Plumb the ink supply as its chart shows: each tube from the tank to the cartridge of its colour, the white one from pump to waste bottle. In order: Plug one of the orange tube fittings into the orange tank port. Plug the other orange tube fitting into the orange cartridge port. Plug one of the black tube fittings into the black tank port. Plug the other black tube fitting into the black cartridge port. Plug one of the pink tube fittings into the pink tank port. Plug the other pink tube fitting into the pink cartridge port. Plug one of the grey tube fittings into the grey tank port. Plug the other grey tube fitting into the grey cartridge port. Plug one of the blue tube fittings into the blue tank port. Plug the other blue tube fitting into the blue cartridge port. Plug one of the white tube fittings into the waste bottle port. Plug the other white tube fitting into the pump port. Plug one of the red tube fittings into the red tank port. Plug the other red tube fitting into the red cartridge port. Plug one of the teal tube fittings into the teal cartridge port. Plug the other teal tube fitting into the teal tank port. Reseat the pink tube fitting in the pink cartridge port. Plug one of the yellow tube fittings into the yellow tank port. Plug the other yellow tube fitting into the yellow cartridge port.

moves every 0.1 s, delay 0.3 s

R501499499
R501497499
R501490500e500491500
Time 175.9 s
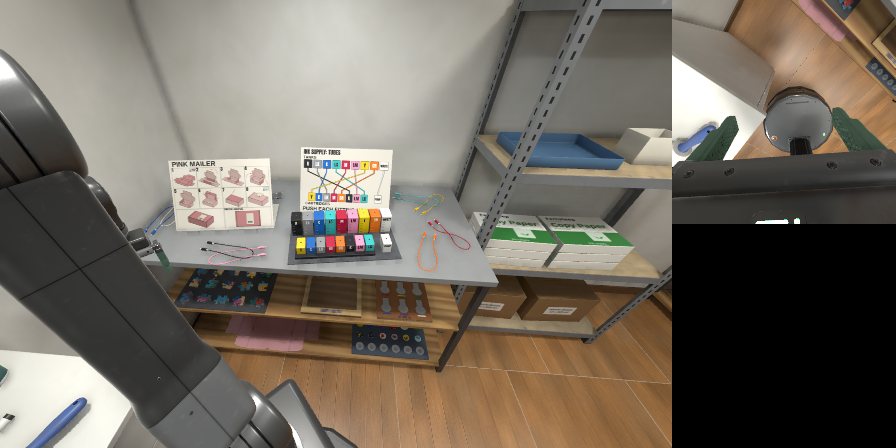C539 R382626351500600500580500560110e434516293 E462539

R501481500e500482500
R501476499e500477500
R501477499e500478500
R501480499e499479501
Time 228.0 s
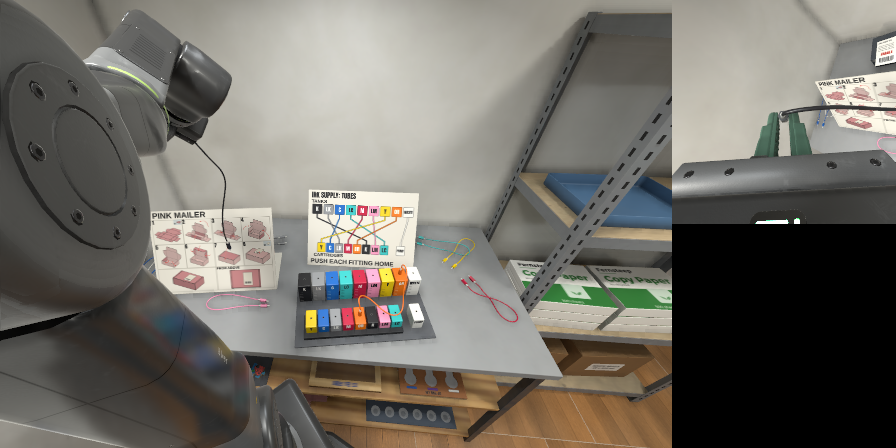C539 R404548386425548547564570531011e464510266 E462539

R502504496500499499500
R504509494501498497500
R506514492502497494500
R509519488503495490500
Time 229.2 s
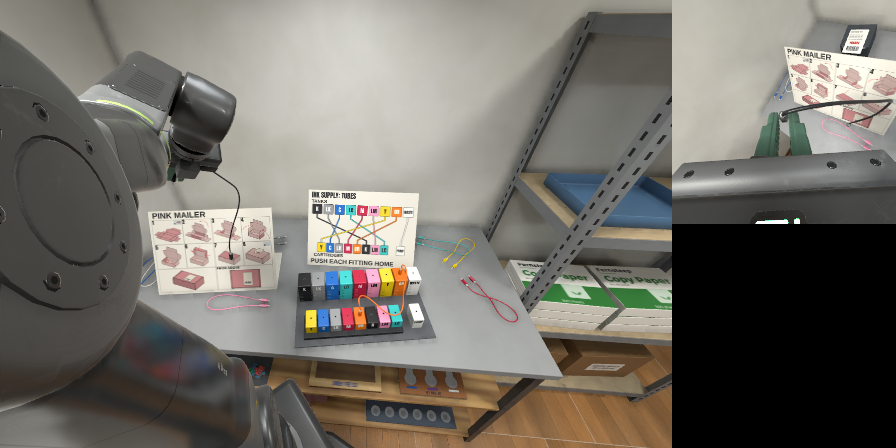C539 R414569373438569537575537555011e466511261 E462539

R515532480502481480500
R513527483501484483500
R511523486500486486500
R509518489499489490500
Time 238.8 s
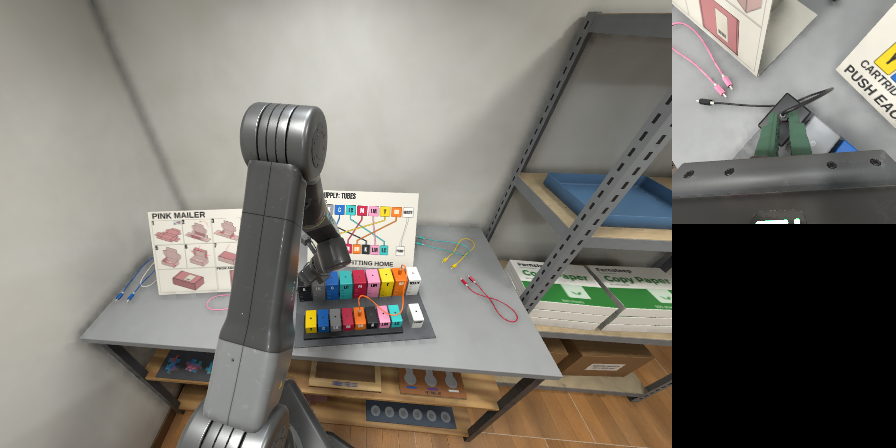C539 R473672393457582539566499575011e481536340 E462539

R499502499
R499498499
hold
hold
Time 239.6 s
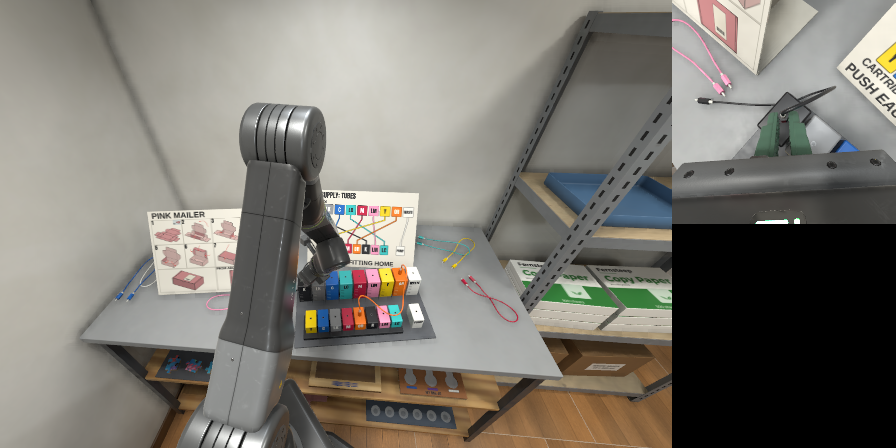C539 R473672392458583538566499575011e480536340 E462539

R500498498
R502495497
R504489495500500500507
R506480489498504502500
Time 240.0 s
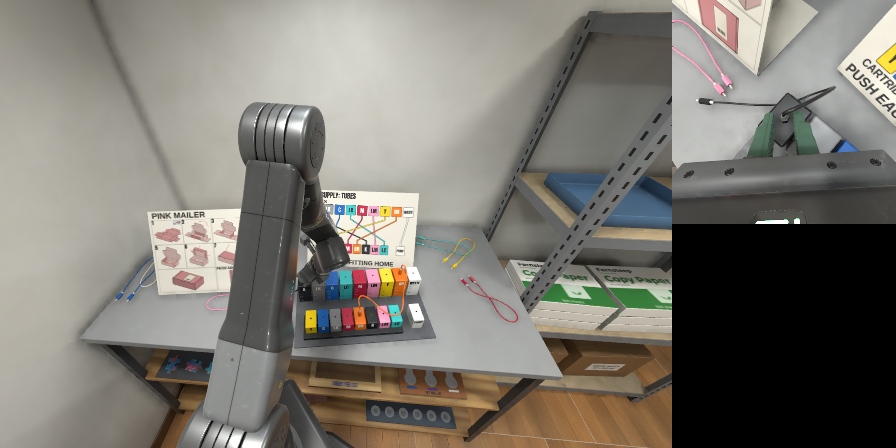C539 R473672392458583538566499575021e480535339 E462539

R507473481495509504500
R504469468489518508500
R498470457481527513500
R489475453475531515500
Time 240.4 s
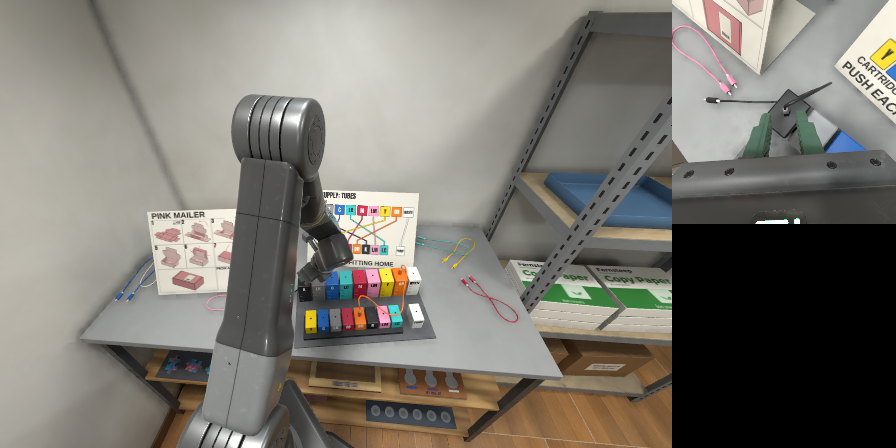C539 R474666389458582538569502572028e480532335 E462539

R480481457472530515500
R469489466470527512500
R461496476468525510500
R457505488467523506500
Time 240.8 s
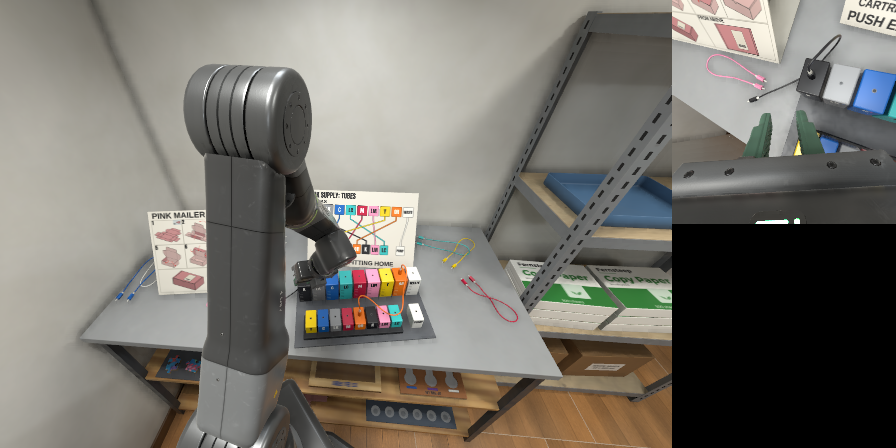C539 R472654372456584531587533536028e477522319 E462539

R459514498466522502500
R466523510466524498500
R475531519467526495500
R482538525469528492500
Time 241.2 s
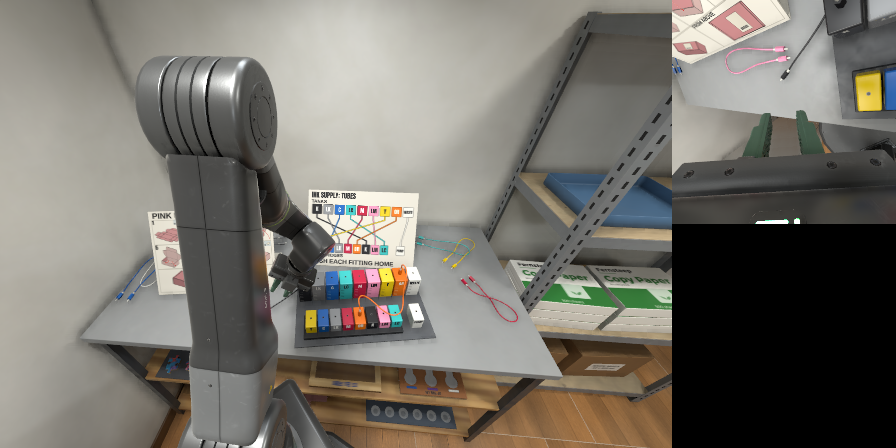C539 R456654364452588507586548484028e468520317 E462539

R486541527472527489500
R489538522478522489500
R491533514485516492500
R494524505492509495500
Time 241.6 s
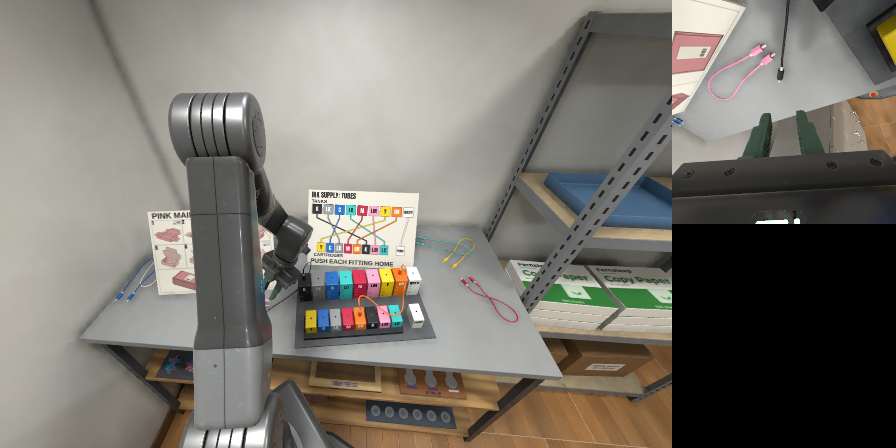C539 R446668373457589482573522435028e460531337 E462539

R497515500497503498500
R499506498
hold
hold
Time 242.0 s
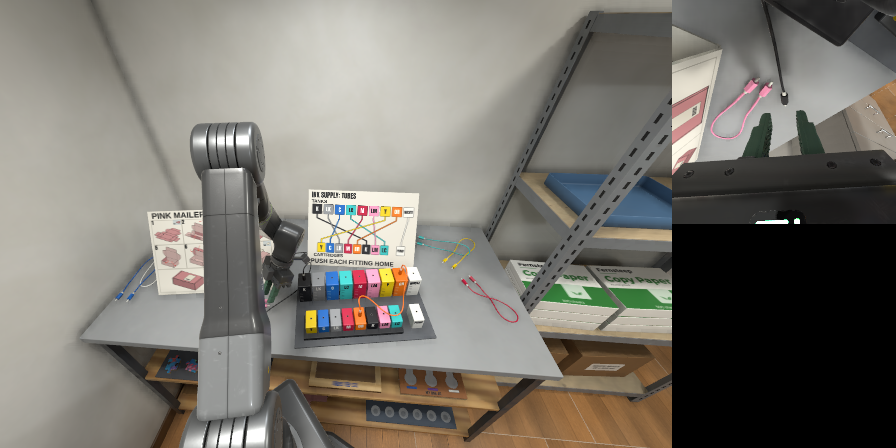C539 R443681378462588471560499420028e455546353 E462539

R499499499
hold
hold
hold
R500498498
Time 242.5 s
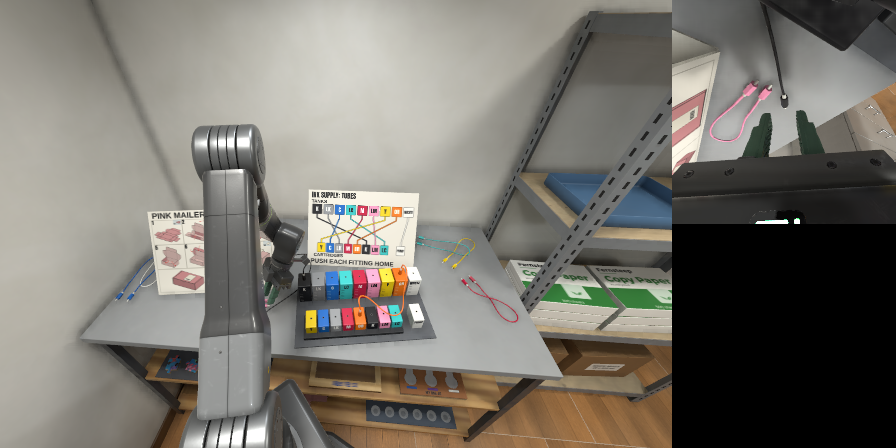C539 R443682378462588472560500420028e455547353 E462539

hold
hold
hold
R498503497
R496508495
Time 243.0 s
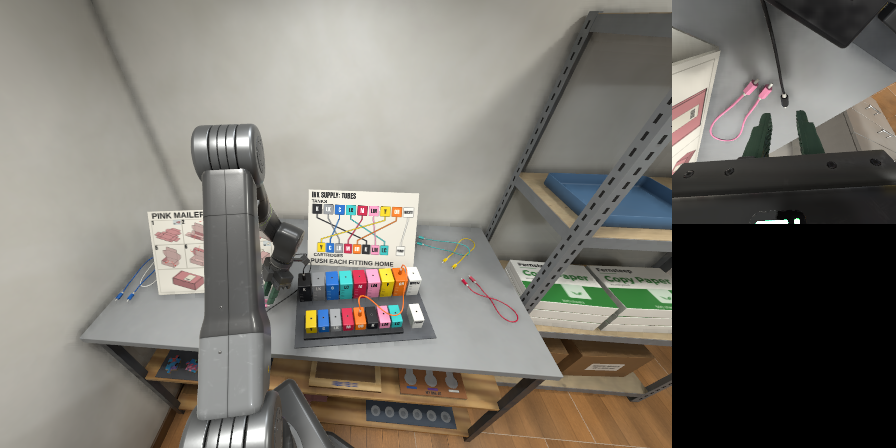C539 R443682378462588472560500420028e455547353 E462539

R493516493501501499500
R491523491
R490526490501501499500
R490525491
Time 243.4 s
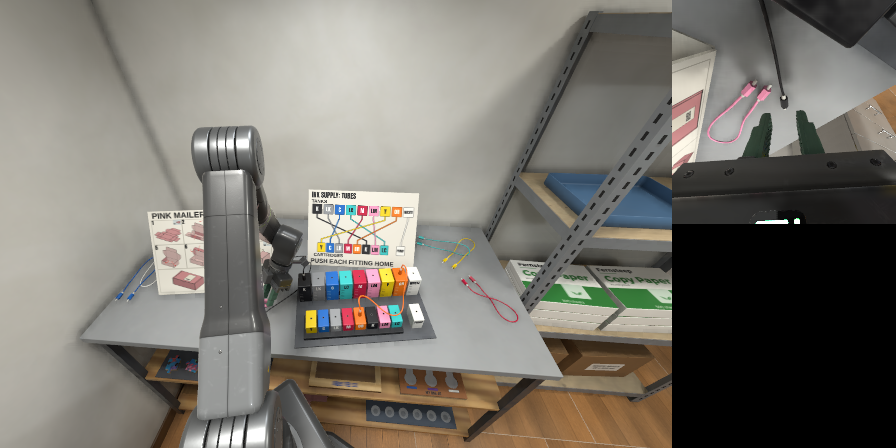C539 R442684377462588472560500420028e454548354 E462539

R492518492
R495511494
hold
hold
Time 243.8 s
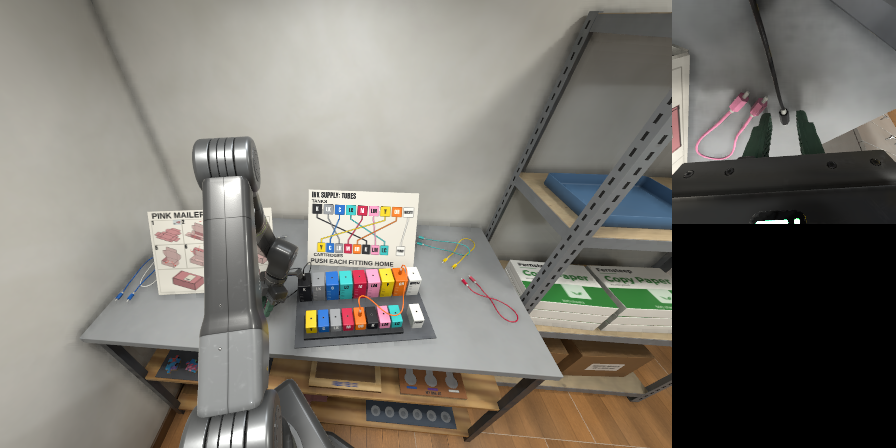C539 R437696373463589473559500419028e450555359 E462539

R499501499500500499472
hold
R500501498500500500500
hold
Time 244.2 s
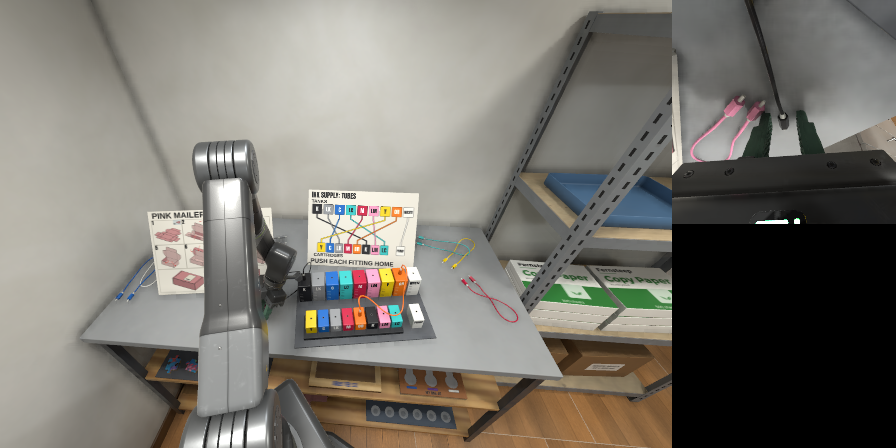C539 R437697373463589473558500419028e449556360 E462539

R500501498
hold
hold
hold
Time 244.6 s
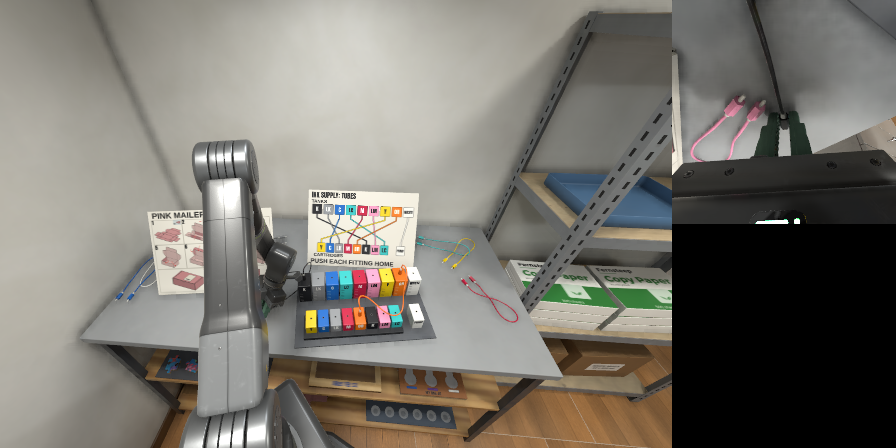C539 R437697373463589473558500419011e449556359 E462539

R500494498
R500486498501499500500
R502472499504495503500
R505460499507490506500
R509447498514480511500
R511440497520471516500
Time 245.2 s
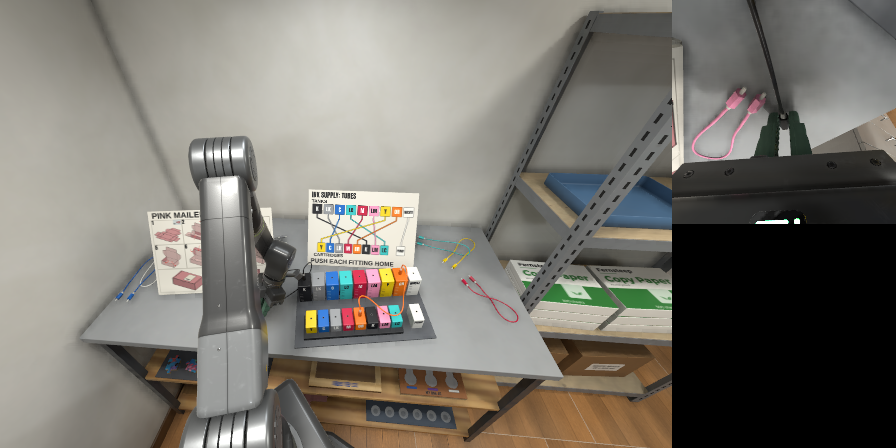C539 R437693372463589474560501420011e449554358 E462539

R513439497525465517500
R514443498527463517500
R517448497529464516500
R522453497531465515500
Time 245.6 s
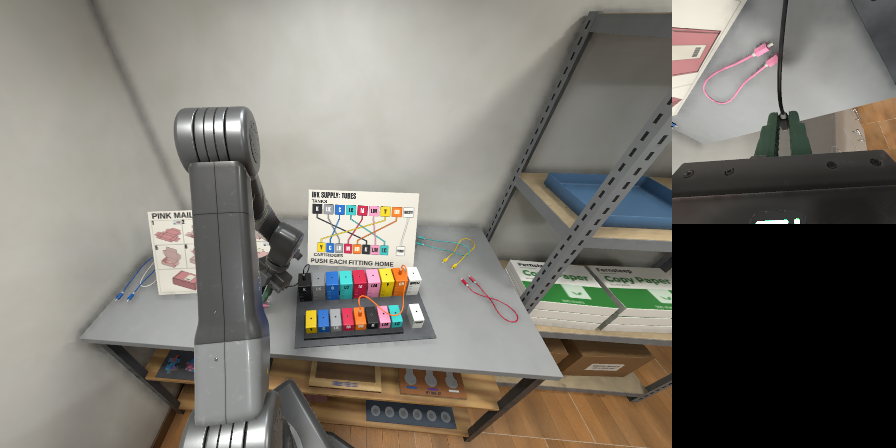C539 R441670372455587482579530447011e456538344 E462539

R530459496533466514500
R538465495535467513500
R546474494536470511500
R551482494536473510500
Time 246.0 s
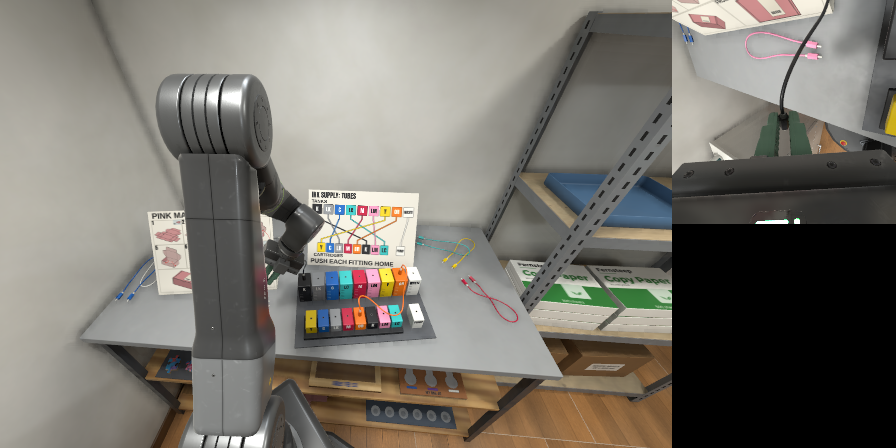C539 R451647371441581495579558520011e468523323 E462539

R556490494537476508500
R559496493539478506500
R562500492539482504500
R564500493538486501500
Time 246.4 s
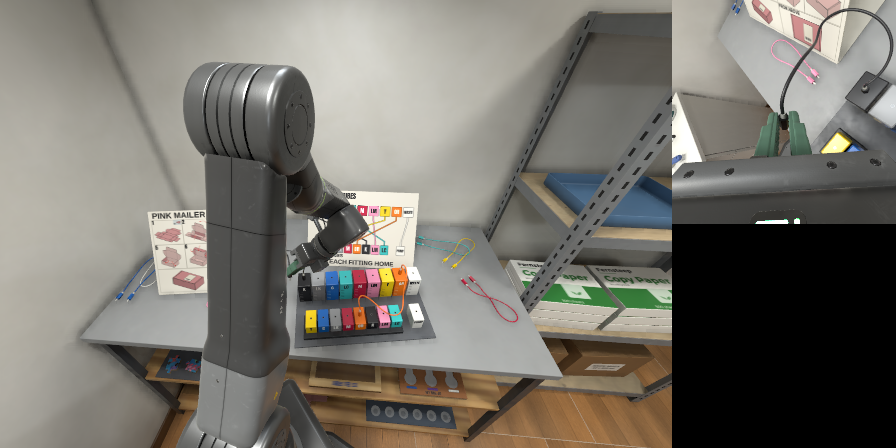C539 R470639369431572507555546570011e478521318 E462539

R565500492532492498500
R565501492524499496500
R564507492514506496500
R562515493505511498500
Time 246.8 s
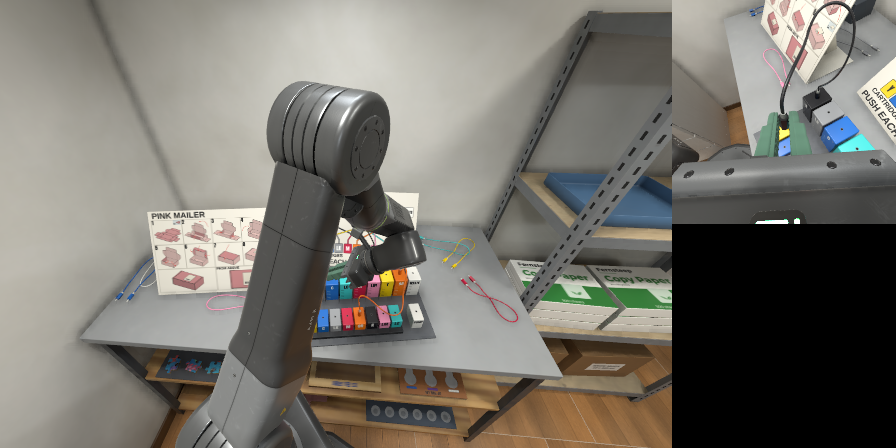C539 R496638366424559527534500594011e496526316 E462539

R552531495499511502500
R538547496496508505500
R520559499494504507500
R504562501493501508500
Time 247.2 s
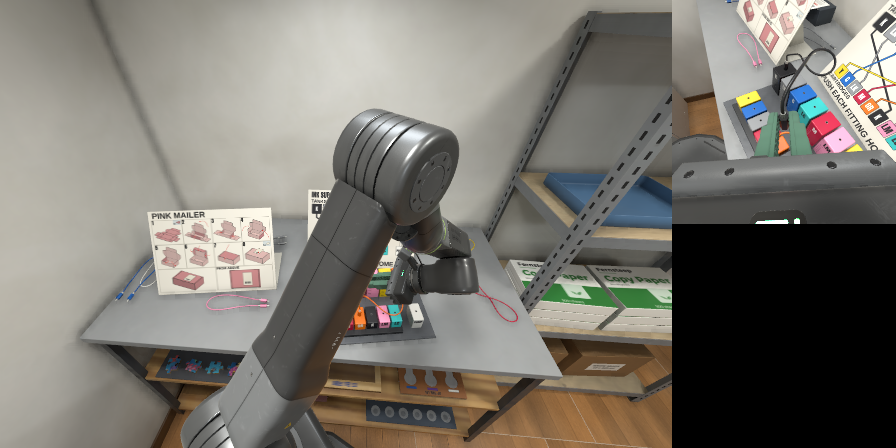C539 R526645362430556545544484588011e518535313 E462539

R493555503494499507500
R488543504495498505500
R486526505497498503500
R487511506
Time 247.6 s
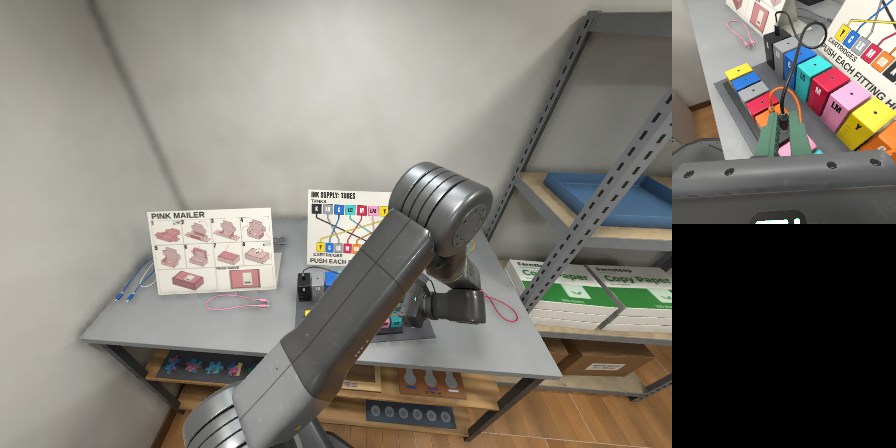C539 R531667362426551543548495588011e532551320 E462539

R492503504
R496500501
hold
hold
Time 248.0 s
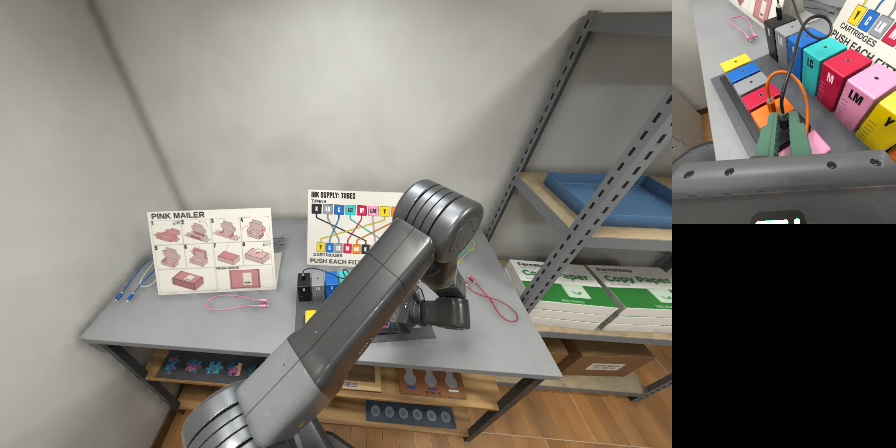C539 R526677364423550540546500589011e536561327 E462539

hold
hold
R499499501
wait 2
R499500500
hold
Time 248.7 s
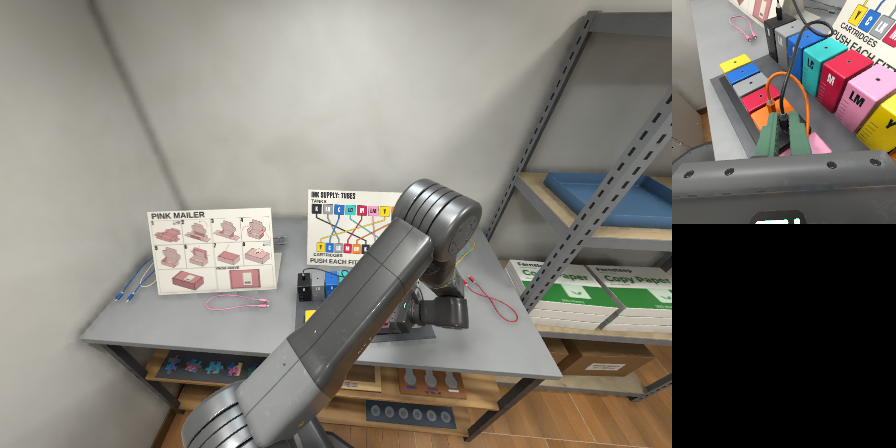C539 R526677364423550540546500589011e535561327 E462539

hold
R500501500
R500503500501500500500
R500505500
R499507499
R499509499
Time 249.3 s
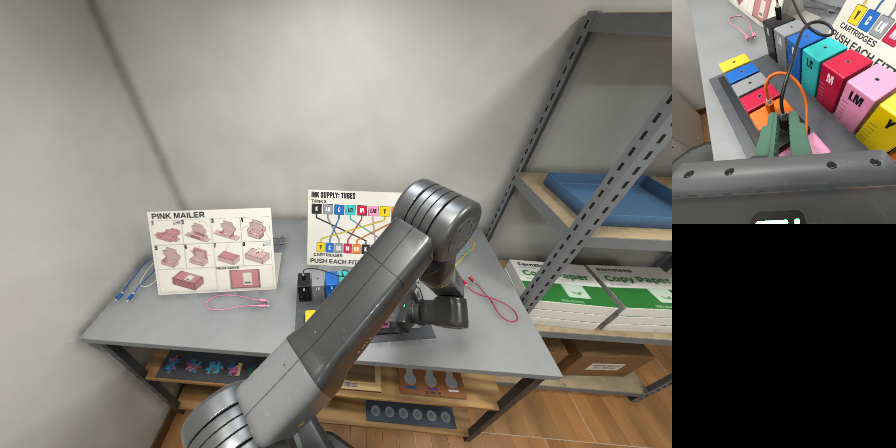C539 R526678365423550540546500589011e536562327 E462539

R499511499
R499511499
R499510500
hold
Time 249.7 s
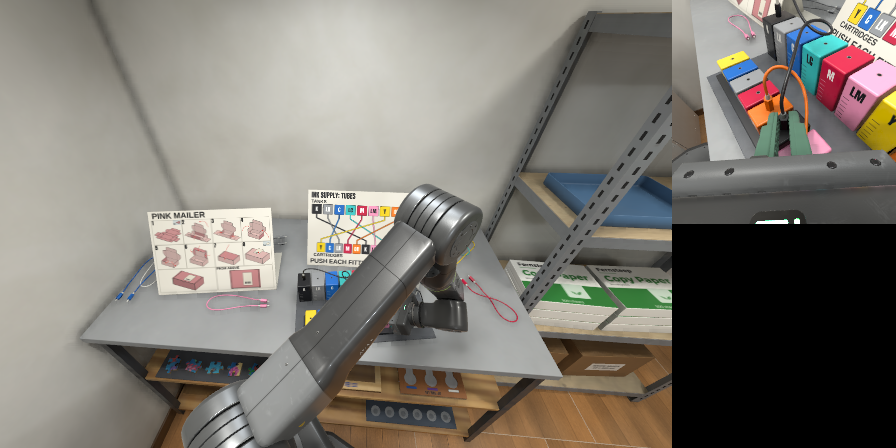C539 R526680365422548541546499589011e537564328 E462539

hold
R499503499
R499500499
R499499499
hold
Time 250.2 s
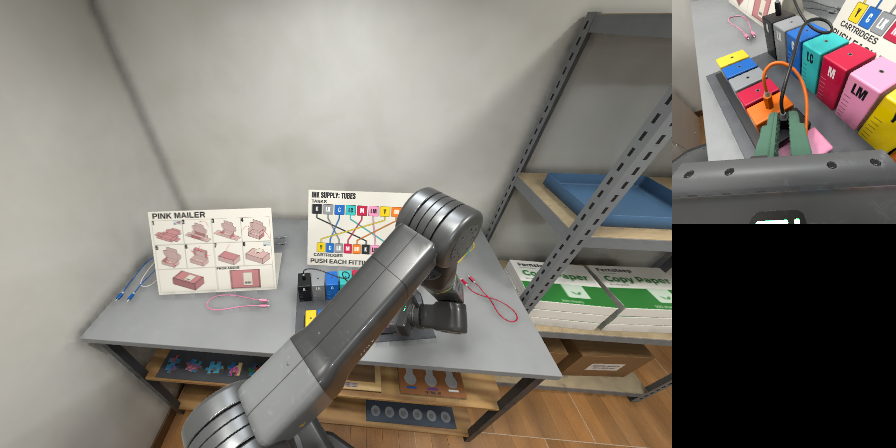C539 R526681365422547541546499589011e538566329 E462539

hold
R500499499500499500510
hold
R500499499500500500500
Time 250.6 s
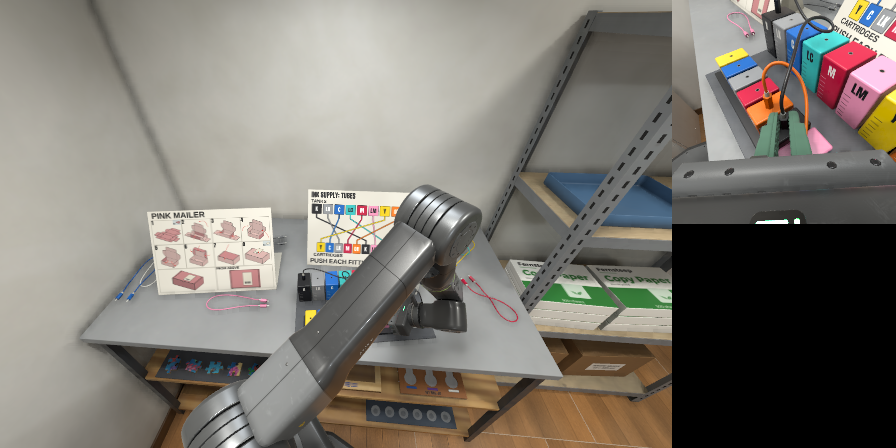C539 R526681365423549540546499589011e537564328 E462539

hold
hold
hold
R501497499
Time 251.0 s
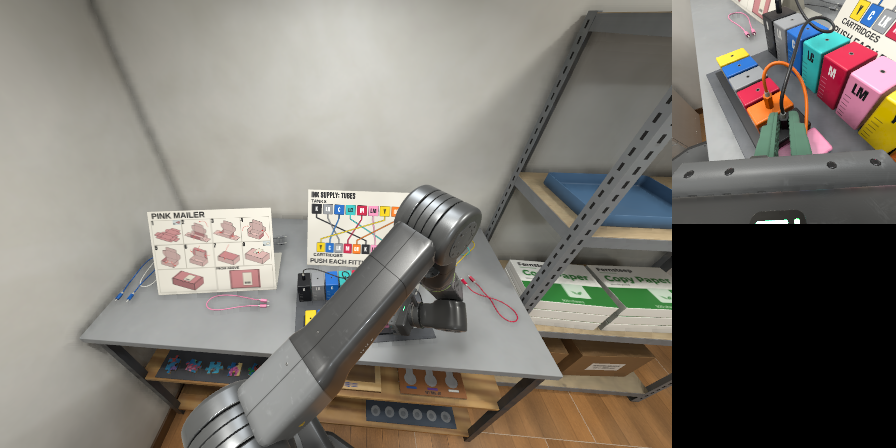C539 R526681365423549540545499589015e537565328 E462539

R505493497
R508484495499500499507
R509472493498499497500
R503459493495498494500
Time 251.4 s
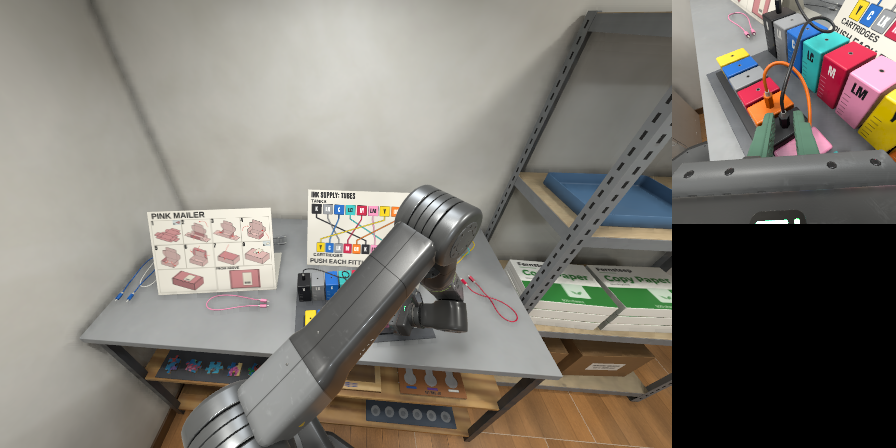C539 R526680364423549540545499589021e537564328 E462539

R493447497492495491500
R483442501490493487500
R476442503489491485500
R469446504487490484500
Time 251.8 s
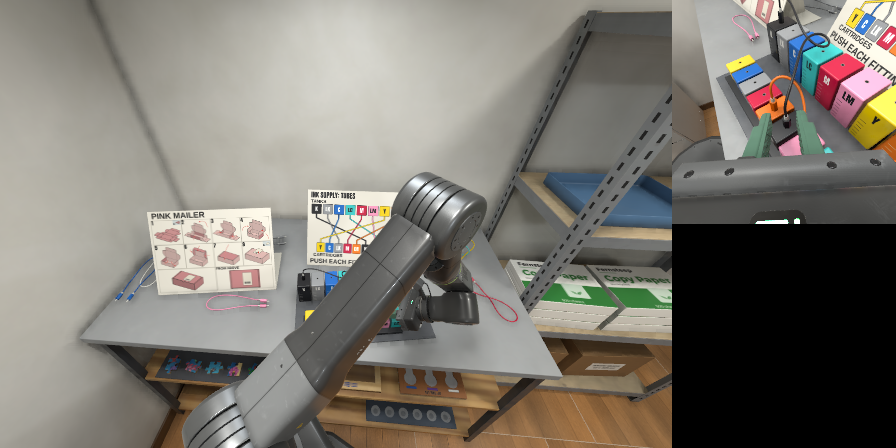C539 R529669362424554537544501590028e532554323 E462539

R462452505486490483500
R454461507486489482500
R447470507486487482500
R443481508485487480500
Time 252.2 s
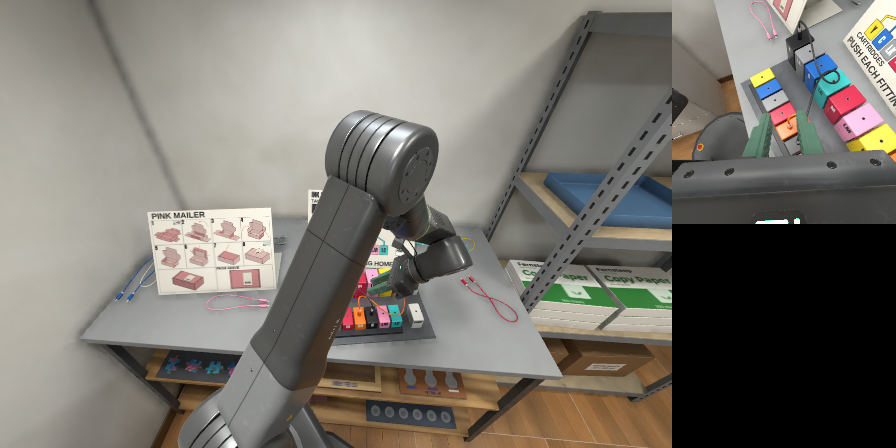C539 R521645363434573518534508594028e507531318 E462539

R441490508486487479500
R440496508488486478500
R440499508491486476500
R440499508495486475500
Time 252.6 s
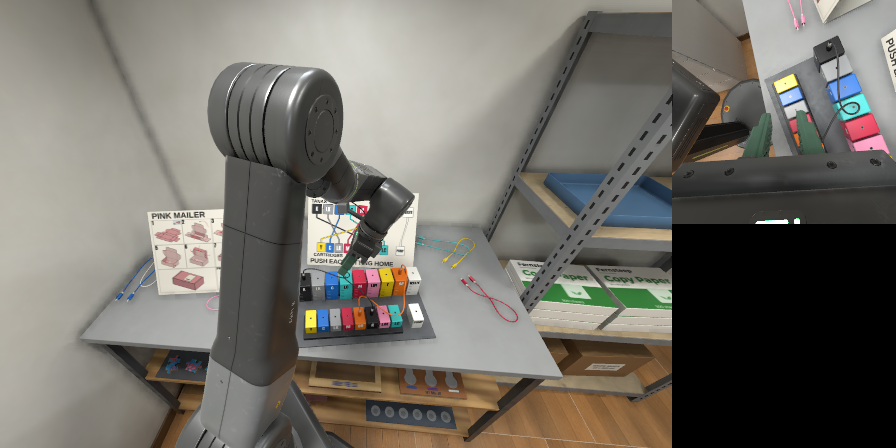C539 R500632366457590490522521595028e481520314 E462539

R440500507499487475500
R440502507502487475500
R440505507505487475500
R442511508508488476500
